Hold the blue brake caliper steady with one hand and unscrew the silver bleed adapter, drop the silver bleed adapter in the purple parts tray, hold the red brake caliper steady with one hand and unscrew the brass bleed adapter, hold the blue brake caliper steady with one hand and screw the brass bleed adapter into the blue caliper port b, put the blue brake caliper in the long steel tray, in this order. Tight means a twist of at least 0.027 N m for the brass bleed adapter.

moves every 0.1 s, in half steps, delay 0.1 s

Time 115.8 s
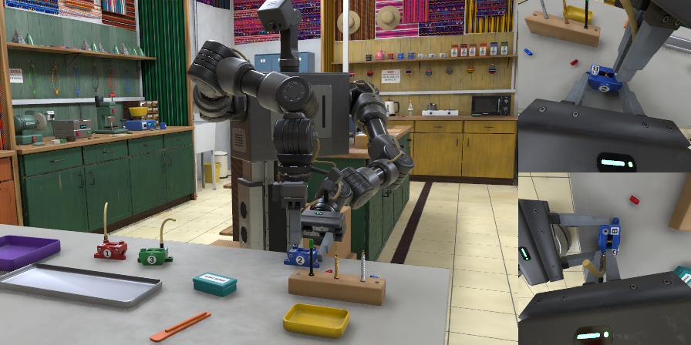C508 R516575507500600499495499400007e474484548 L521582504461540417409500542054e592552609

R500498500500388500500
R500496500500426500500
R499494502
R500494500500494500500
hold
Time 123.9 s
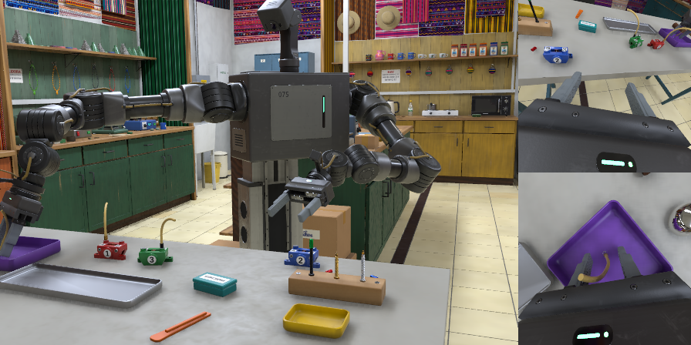C508 R356582520466589470434499575053e382508600 L513570542438540433426500568080e614556616

hold
hold
hold
R502490501500500500511
R503480503500500500522
R505462504
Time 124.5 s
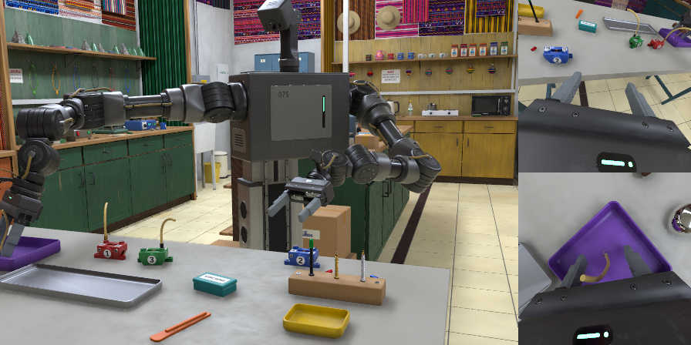C508 R357581520466589471434499575074e382507600 L513570542438540433426500568080e614556616

R507448506
R516438503500498500500
R529440502500494500500
R552454498502488501500
R574470494502480499503
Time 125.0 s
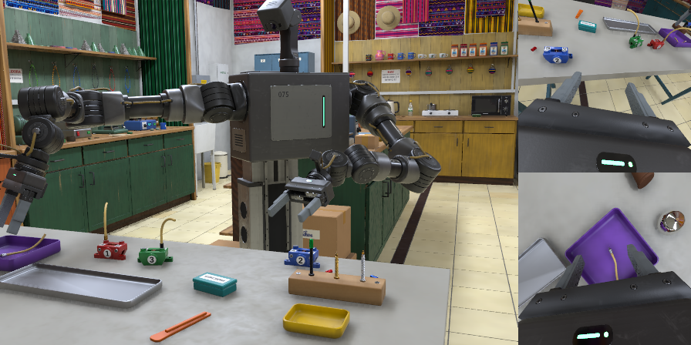C508 R361568521467589469432500573078e381507602 L513570542438540433426500568080e614556616

R595484490502474499500
R605492489502470499500
R613498489503470497500
R615498490503468497500
R616498488503468497500
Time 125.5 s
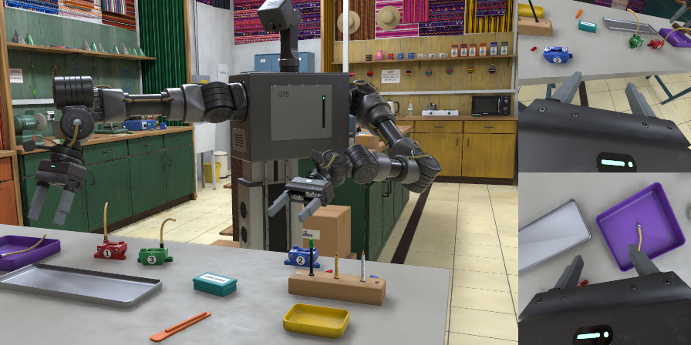C508 R386564519475590464417499555081e382505600 L513570542438540432426500567080e614556616

R614498487505468497500
R605500489505470497500
R594500492503474497500
R571500493501480498500
R547498497501488498500
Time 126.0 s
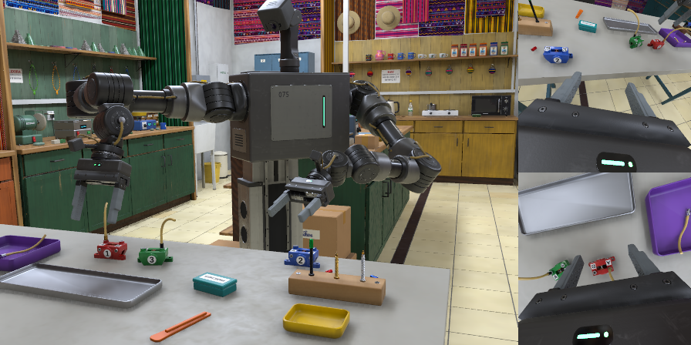C508 R411564516486591461406499533081e386500591 L513570542438540432426500567080e614556616

R523498498501494498500
hold
hold
hold
hold
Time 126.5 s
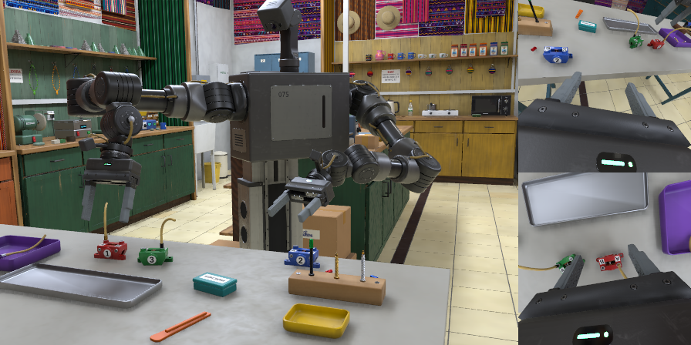C508 R416564516488591461404500529081e388499589 L513570542438540433426500568080e614556616

R501508504
R503518511
R506536523
R506548529
R506556531
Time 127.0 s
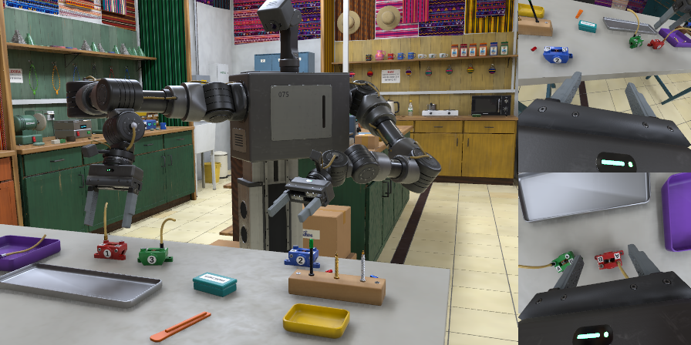C508 R416569518488591461404500529081e387501590 L513570542438540433426500568080e614556616

R505558524
R504550514
R501540502
R499526498
R499516496
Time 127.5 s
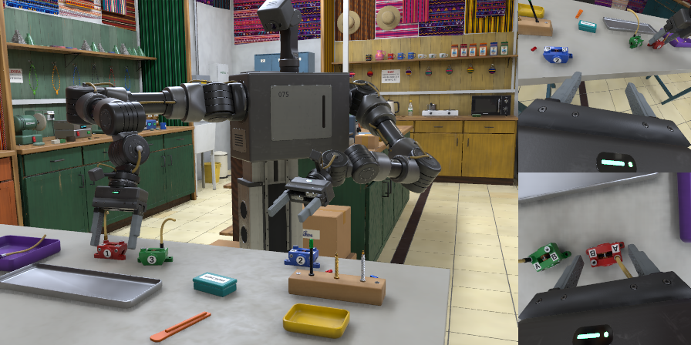C508 R417581522488591461404500529081e386504592 L513570542438540432426500567080e614556616

R499506498
R500502500
hold
R502500501500500500460
R500500500500500500460
R500500500500500500460
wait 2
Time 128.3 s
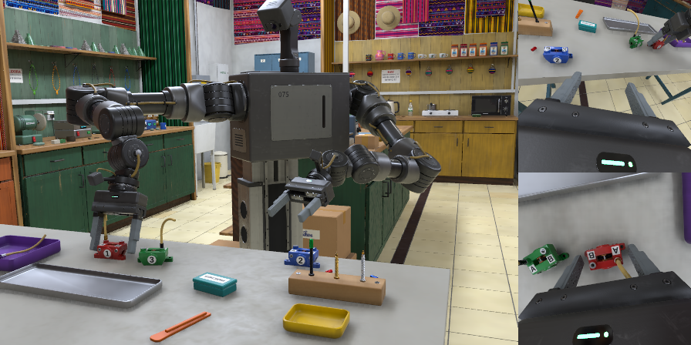C508 R417583522488591461404500529081e386504592 L513570542438540433426500568080e614556616

hold
hold
R500498500500500500460
R500498500500500500460
R500498500500500500490
R502498501500500500490
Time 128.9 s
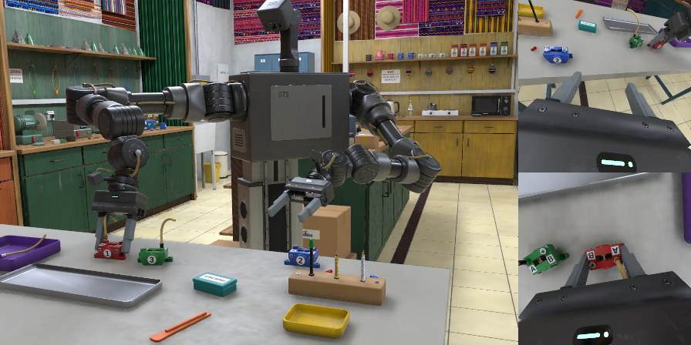C508 R417583522488591461404500529055e386504592 L513570542438540433426500568080e614556616

R502498501500500500490
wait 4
R504490501
R506476502
R513456499
R519438499
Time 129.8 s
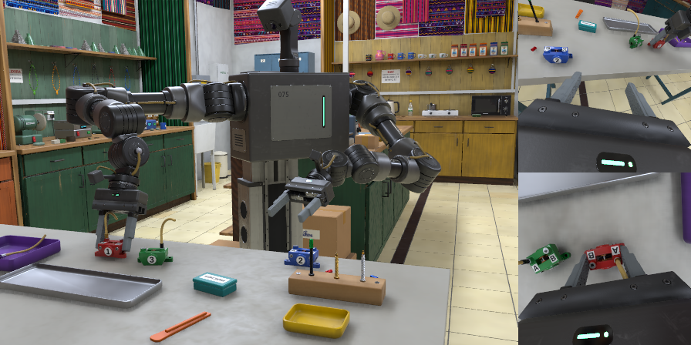C508 R417581522488591461404500529055e386504592 L513570542438540433426500568080e614556616

R527428500500502500500
R535426500
R550440500502506501500e529452463
R563452497499510502500e544430450
R580470496499516502500
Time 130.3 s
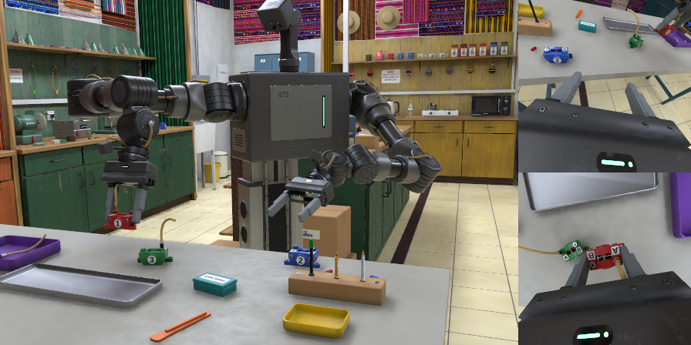C508 R425565522488592462405500531055e389498587 L513570542438540432426500568080e614556616

R598486499500520500500e582430424
R609498498502522501500e601428417
R611498499500522500500e618422422
R611498499500522500500e624434430
R613498499501522498500e630448438
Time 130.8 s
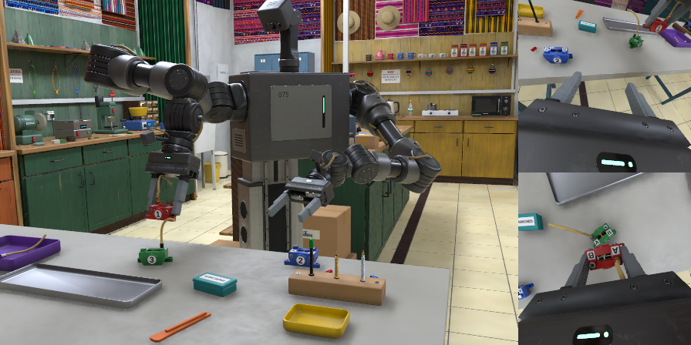C508 R449562521480591464411499546055e411479569 L513570542438540432426500567080e614556616

R613498499501522498500e633454449
R611498499501522498500e635462458
R602506500500520500500e625480465
R594516500500516500500
R577534499500512500500
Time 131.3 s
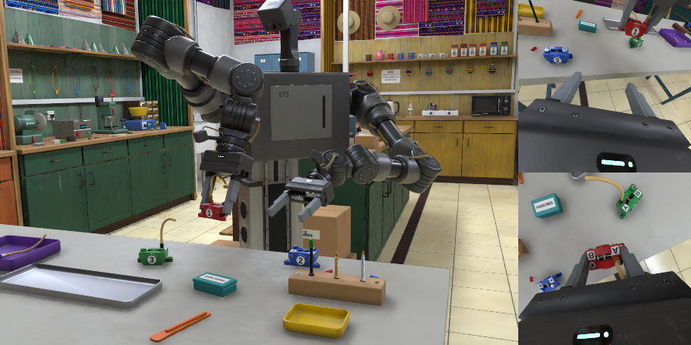C508 R476562520474591469422499563055e444469556 L513570542438540432426500567080e614556616

R561550499500508500500
R542564500
R529568500
R519562499
R513548499
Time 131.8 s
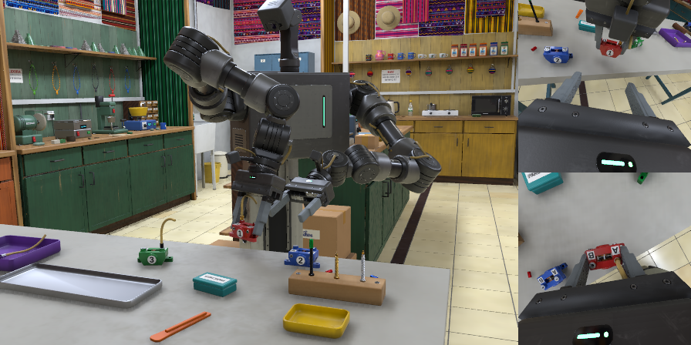C508 R491575520472591471426499567055e462478550 L513570542438540432426500567080e614556616

R506532500
R502518501498500499519
hold
hold
hold
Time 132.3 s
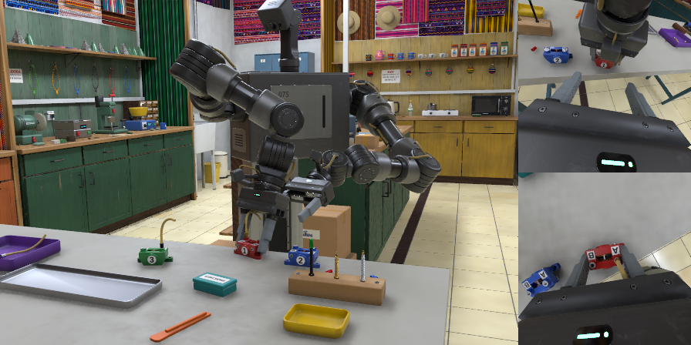C508 R492583520472591470426500567059e465483548 L513570542438540432426500568080e614556616

hold
hold
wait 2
R503488503e503486503
R506476508502500499487e500476506
R511458513
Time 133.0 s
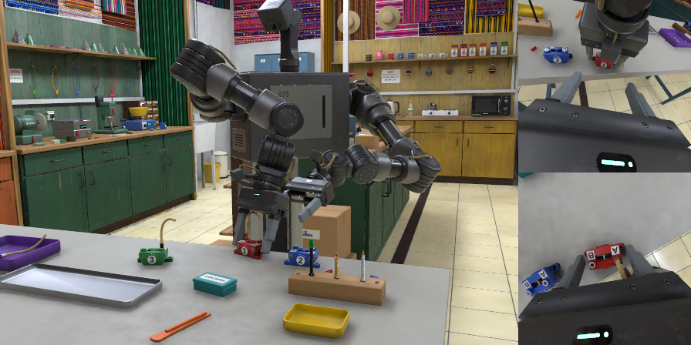C508 R492582520472591470426500567074e465482548 L513570542438540433426500568080e614556616

R512444516505498497470
R511438513508494494500
R507442512513490489474 L498500499
R502450509519488485500 L493504494
R498456506523486484500 L485510485
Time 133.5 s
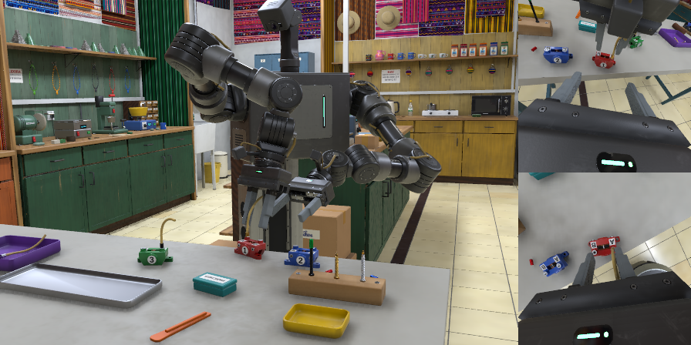C508 R495569523477594474424499564030e460473551 L513570542438540432426500568080e614556615

R493462504526484482500 L473518471
R491464504526482482500 L464524460
R484470504523484484500 L457528454
R480476503521488485500 L459526455
R483486501515492490500 L470520466
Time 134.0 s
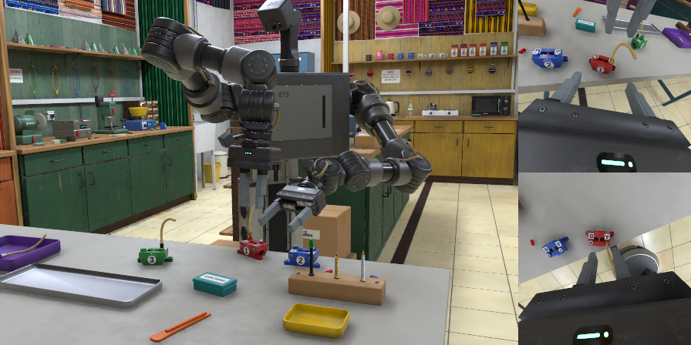C508 R493559524494600492415499553028e446470555 L506575535438540433426500568080e605556613

R489490501510494493500 L479514477
hold
R499498502
hold
hold
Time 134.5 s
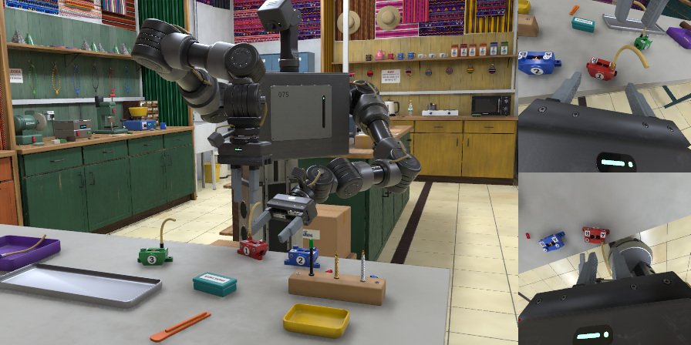C508 R491557525500600500413500549028e441470556 L501578530438540433426500568080e598555611

hold
hold
L500500500
R499500502
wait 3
R504508499 L502500499500504500500
R508518500e509502496 L506500495500508500500
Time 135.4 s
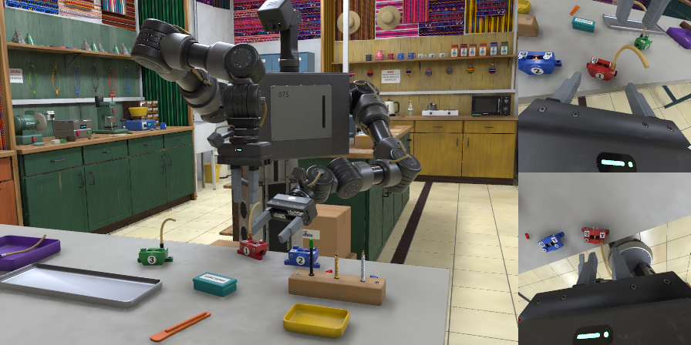C508 R490557525500600500413499549028e441470556 L501578530438540433426500568080e598555611

R511532499 L506502487500512500500
R511540499 L501506484500514500500
R506544500 L488510478500510500500
R502542501 L478514475500506500500
R498532501 L472514475
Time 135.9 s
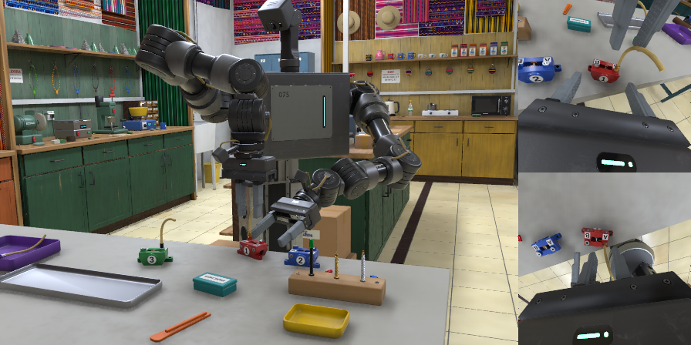C508 R492566525499600500413499549028e443474554 L500580526432540439433500574080e597552609

R498520499 L474514476
R502510501 L478510481
L487506488
L495502494
hold
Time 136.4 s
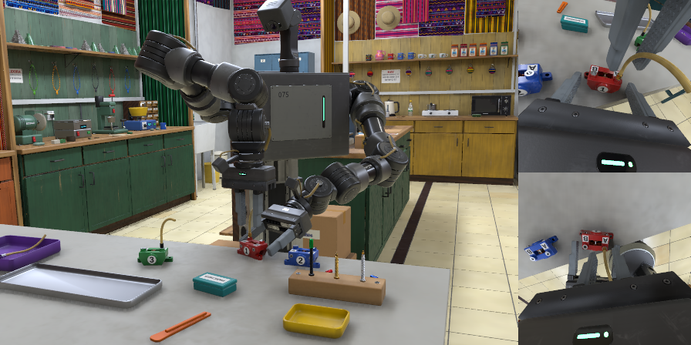C508 R492570525500600500413499549028e444477553 L495582521432540439433500575080e588550607

hold
L500500500500500500460
L500500500500500500460
L500500500500500500460
hold
L501500502500500500460
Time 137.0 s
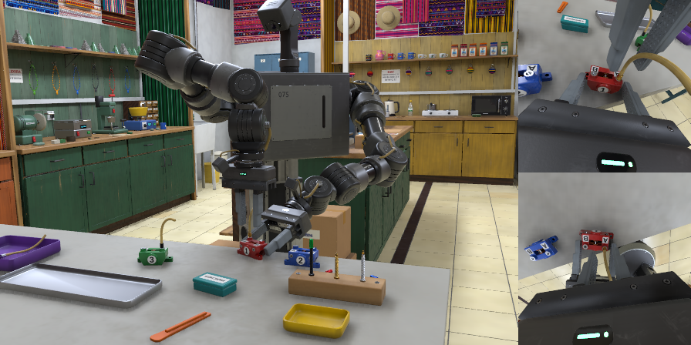C508 R492570525500600500413499549028e444477553 L495582520432540439433500574058e587550607

L501500502500500500460
L500498500500500500490
L500500500500500500490
L500500500500500500490
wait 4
R500504500500500500495
R499508502500500500489
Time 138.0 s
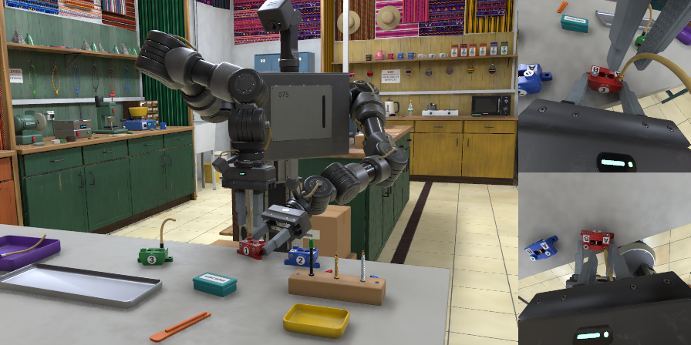C508 R492570525500600500413499549028e444477553 L495582521432540439433500574054e587550607

R499516502
R499522502
R498522501
R499520502
R500512500
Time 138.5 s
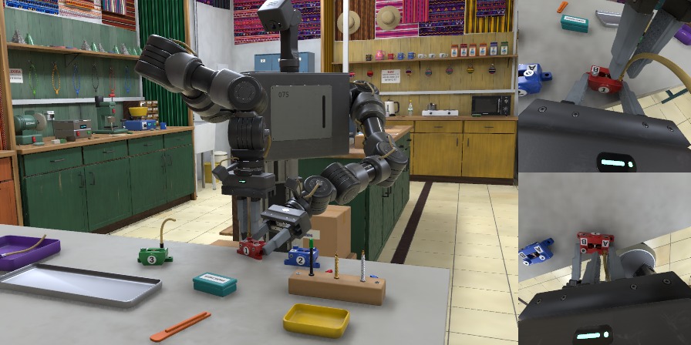C508 R492575525499600500413499549017e444480552 L495582521432540439433500574054e587550607

R500508500500506500500
R500504500500540500500
R500502500500578500500e496508499
R500500500500600500500
R502498501500604500500
